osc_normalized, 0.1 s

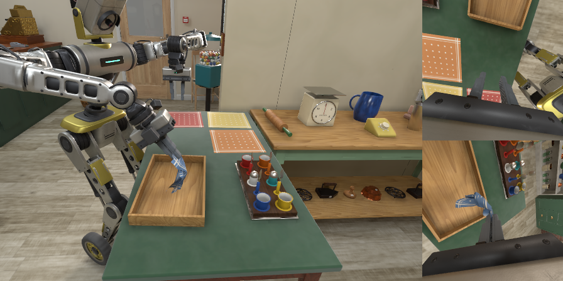R 584 -244 203, 52 27 -81, 72 37 59, 2. L 360 98 246, 0 0 -100, -89 -45 0, 31. Base. Camera 909 -700 543, -38 80 -46, 89 45 4

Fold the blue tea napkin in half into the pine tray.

[0.001, 0.000, 0.053, 0.000, 0.000, 0.000, 1.00, 0.001, 0.000, 0.056, 0.000, 0.000, 0.000, 0.44, 0.000, 0.000, 0.000]
